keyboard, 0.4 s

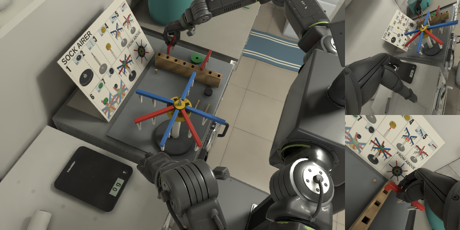R 49 804 885, -1 100 -4, -93 0 36, 7, tips 12 30 105, 20 50 106, 5 50 105, -8 33 51, -18 33 46. L 21 595 219, 4 100 -8, 50 -8 -86, 81, tips 13 10 103, 18 -89 104, 3 -90 105, -11 -90 102, -24 -88 86. Base. Camera 939, 6 83 55, 100 -7 0

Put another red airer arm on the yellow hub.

R> a4 r54 s90 i1 q13 l4 x7 ring 0 0 -2 little 0 0 -1
